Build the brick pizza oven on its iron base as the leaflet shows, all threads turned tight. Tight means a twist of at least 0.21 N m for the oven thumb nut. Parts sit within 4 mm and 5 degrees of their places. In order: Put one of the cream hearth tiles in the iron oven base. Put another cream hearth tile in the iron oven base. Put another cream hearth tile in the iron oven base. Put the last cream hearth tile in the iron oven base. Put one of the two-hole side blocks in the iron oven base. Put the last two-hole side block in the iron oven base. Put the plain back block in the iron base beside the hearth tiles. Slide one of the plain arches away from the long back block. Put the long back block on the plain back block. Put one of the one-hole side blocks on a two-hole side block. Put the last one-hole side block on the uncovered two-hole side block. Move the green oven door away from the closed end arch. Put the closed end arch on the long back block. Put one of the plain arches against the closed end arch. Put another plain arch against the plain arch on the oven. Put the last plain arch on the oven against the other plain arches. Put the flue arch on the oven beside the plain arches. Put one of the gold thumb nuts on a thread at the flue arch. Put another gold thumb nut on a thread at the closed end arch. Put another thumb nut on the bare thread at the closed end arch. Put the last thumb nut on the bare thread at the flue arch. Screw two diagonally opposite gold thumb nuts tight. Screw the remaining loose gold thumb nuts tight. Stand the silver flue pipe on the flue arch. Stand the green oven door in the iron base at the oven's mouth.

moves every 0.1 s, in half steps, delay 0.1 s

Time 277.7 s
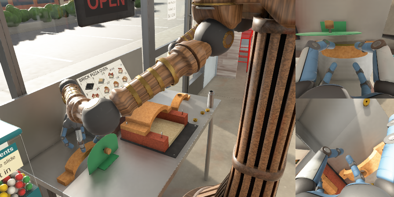C525 R524660640477597512586526456016t500482679i646500657m500518679r355500658e625538661 L416666479507600496526494404091t500555678i555500679m500445679r445500678e465581393

L502530496
L503526499
L502520501e496504509
L501510498
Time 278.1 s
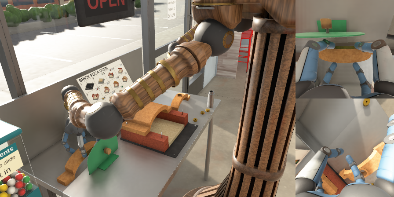C525 R524660640477597512586526456016t500482679i646500657m500518679r355500658e625539661 L416674479507600496526495404091t500555678i555500679m500445679r445500678e466585394

hold
L503498499
Lt500498501i497500500m500503500r502500501
Lt500496501i495500500m500506500r504500501
Lt500495500i495500500r504500500
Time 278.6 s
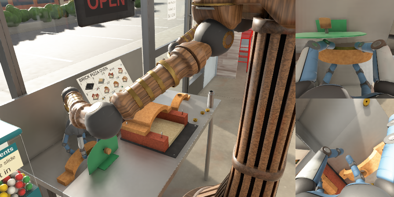C525 R524660640477597512586526456016t500482679i646500657m500518679r355500658e625539661 L416674479506600496526495404088t500554679i554500679m500446679r446500679e466585394

Lt500494500i499500500m500506500r506500500
Lt500499500i501500500m500506500r506500500
Lm500501500
Lt500495498i493500498m500506498r505500498
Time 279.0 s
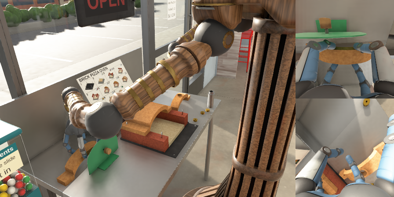C525 R524660640477597512586526456016t500482679i646500657m500518679r355500658e625539661 L416674479506600496526495404081t500552680i553500679m500452680r451500679e466585394

Lt500487496i483500495m501514495r513500495
Lt500481494i475500492m501523492r521500492
Lt500481494i476499492m501524491r522501492
L500494500i479497493r521503493
L500478500m503523491r520504493
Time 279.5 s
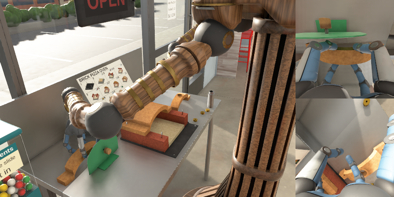C525 R524660640477597512586526456016t500482679i646500657m500518679r355500658e625539661 L416675479506600496526495404075t500549679i547502678m498454678r454498678e466585394

L502454501i480496493m504522492r520505493
L503428499
L504404500
L507392499500504500500i480495493m505522491r520507492e482448490
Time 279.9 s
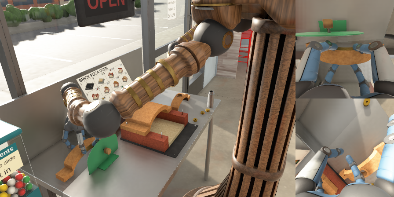C525 R524660640477597512586526456016t500482679i646500657m500518679r355500658e625538661 L416667479506600496526495404073t500548679i547502678m498455678r454497678e466582393

L510390502501510498500e482446492
L515398504503522499500e485450494
L520410504503532499500i481494493m506522491r520508492e487452494
L524422504503536499500e489458495
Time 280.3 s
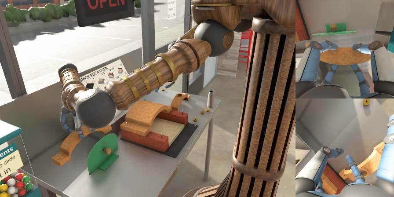C525 R524660640477597512586526456016t500482679i646500657m500518679r355500658e625538661 L419642479506600497514496401073t500548679i547502678m498455678r454498678e463568388

L528434506503536499500i481493493r520509492e491464496
L528442506502536501500e493468497
L530448506502536501500e494474498
L534454508503536499500m507522491r520510492e496480498
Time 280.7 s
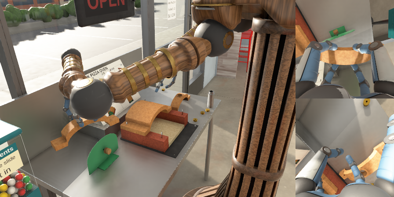C525 R524660640477597512586526456016t500482679i646500657m500518679r355500658e625538661 L424629481504600497486498401073t500548679i547502678m497455678r454498678e462562386

L536460507503536499500e496480498
L540464508503536499500e496480500
L541466511502536501500i481492493m508522491r520511492e495484502
L542470514502536501500e494486504
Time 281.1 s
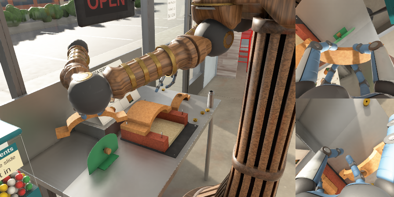C525 R524660640477597512586526456016t500482679i646500657m500518679r355500658e625539661 L431623482504600498462499407073t500548679i547502678m498455678r454498678e462559385

L544472514503534499500e493486506
L545474517503534499500i481491493m509522491r520512492e492488509
L544478519502536501500e491490511
L544480519502536501500e490490513
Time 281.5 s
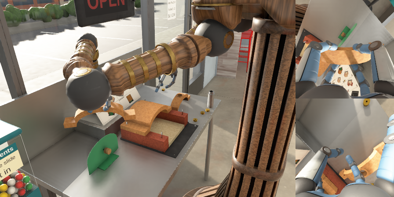C525 R524660640477597512586526456016t500482679i646500657m500518679r355500658e625539661 L440618486502600499438500421073t500548679i547502678m498455678r454498678e461556385

L546482520502536501500m510522491r520513492e489492515
L545484522502536501500e488496519
L544486523502536501500e486494522
L545486522502536501500i481490493m511522491r520514492e487492520
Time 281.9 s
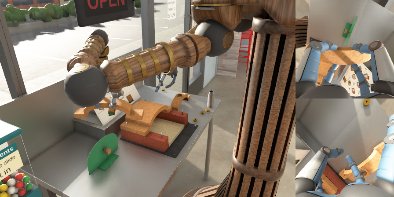C525 R524660640477597512586526456016t500482679i646500657m500518679r355500658e625539661 L450615491501600499419500442073t500548679i547502678m498455678r454499678e460554388

L545488522500536500500e485494524
L544490523500534500500e484496528
L546490524502534501500e485498530
L544490525502536501500e484498532
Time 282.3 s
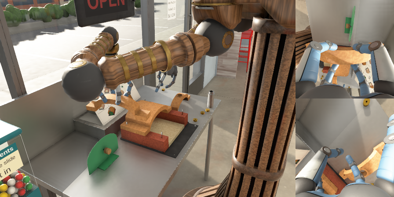C525 R524660640477597512586526456016t500482679i646500657m500518679r355500658e625539661 L460614497500600500405500469074t500548679i547502678m498455678r454499678e456553394

L544492525502536501500i481489493m512522491e484496532
L544494525502536501500e484496537
L544494523502536501500e485496535
L544492525502536501500e484496537
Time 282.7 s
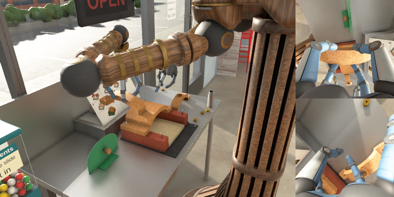C525 R524660640477597512586526456016t500482679i646500657m500518679r355500658e625538661 L468614502499600501400499494074t500548679i547501678m498455678r454499678e453553399

L544492525501536503500e483498539
L544494525501536503500e484496543
L544494523500534500500i481488493m513522491e485496546
L543494523500534500500e486494544
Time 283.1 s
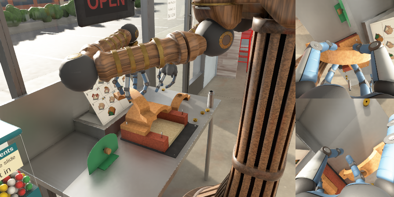C525 R524660640477597512586526456016t500482679i646500657m500518679r355500658e625539661 L478614508497600502403497522074t500548679i547501678m498455678r454499678e450552408

L542494524501536503500
L544496525501536503500
L544496523499536502500
L543498523499536502500t499483494i480487493m514522491
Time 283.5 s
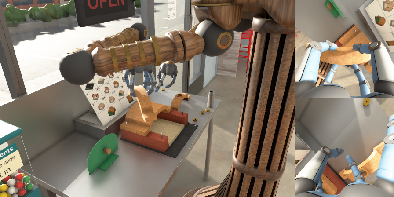C525 R524660640477597512586526456016t500482679i646500657m500518679r355500658e625539661 L487614514496600502412496548074t500548679i547501678m498455678r454499678e447551418

L543500523501536503500
L543500523501536503500
L543502523499534502500
L544506525499534502500
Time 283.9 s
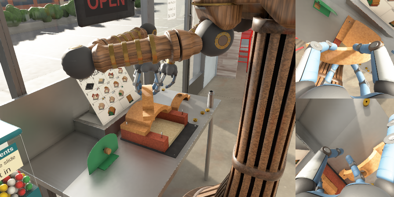C525 R524660641477597512586526456016t500482679i646500657m500518679r355500658e625539661 L496615520495600503429494571074t500548679i547501678m498455678r454499678e444551431

L545508526499536502500
L548514525499536502500
L549520528501536503500
L553534529501536503500e505512570
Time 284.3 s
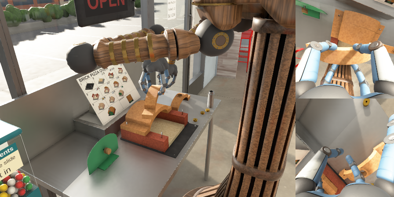C525 R524660641477597512586526456016t500482679i646500657m500518679r355500658e625539661 L506619527494600503451495587074t500548679i547501678m498455678r454499678e444552445

L555548530499532502500e508518573
L548566525500522500500
L539578521502510501500
L524574510502504501500
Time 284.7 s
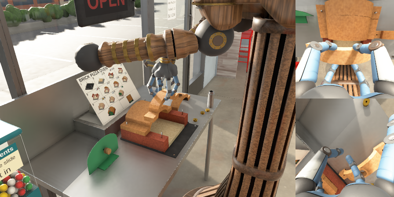C525 R524660641477597512586526456016t500482679i646500657m500518679r355500658e625539661 L518633535493600504474495596074t500548679i547501678m498455678r454499678e446560463

L511562500
L502548496
L500532496
L502514496
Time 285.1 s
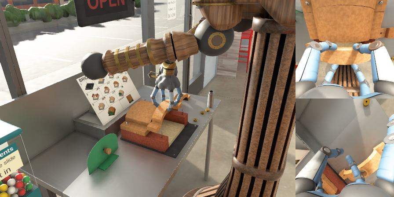C525 R524660641477597512586526456016t500482679i646500657m500518679r355500658e625538661 L520648536493600504475494597074t500548679i547501678m498455678r454499678e448567464

hold
hold
hold
hold
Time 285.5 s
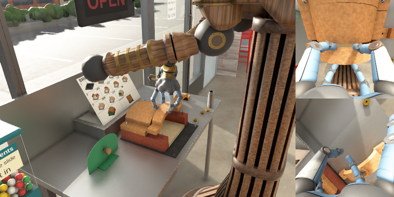C525 R524660641477597512586526456016t500482679i646500657m500518679r355500658e625539661 L520649536493600504475494597074t500548679i547501678m498455678r454499678e448568464

hold
L500492496
hold
L500494496
hold
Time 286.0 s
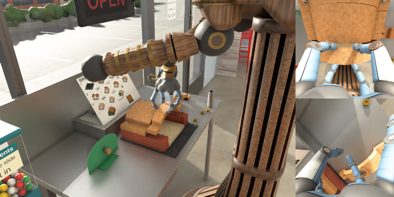C525 R524660641477597512586526456016t500482679i646500657m500518679r355500658e625539661 L520649536493600504475494597074t500548679i547501678m498455678r454499678e448568463

L502494496
hold
L504494495
L507494494498500499500
L509496493
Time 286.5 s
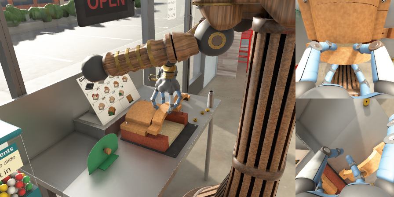C525 R524660641477597512586526456016t500482679i646500657m500518679r355500658e625539661 L520649535493600504475494597074t500548679i547501678m498455678r454499678e448568463

L509496493
L508496492
L508494492498500499500
L508500492
